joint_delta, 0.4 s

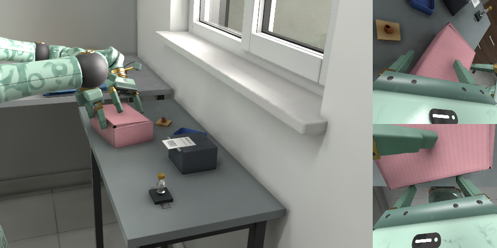R joints 109 -6 -100 87 110 -95 112, 482 114 823, 21 3 -98, 20 -98 1, 100. L joints 80 47 -68 91 123 -69 1, 604 149 834, 16 -69 -71, -79 -52 33, 99. Torso joints 188. Base. Camera 286 -1178 1345, 34 86 -38, 93 -36 4

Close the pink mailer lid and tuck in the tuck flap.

R496497502482498500486500 L462526524520521516429501 B500500500
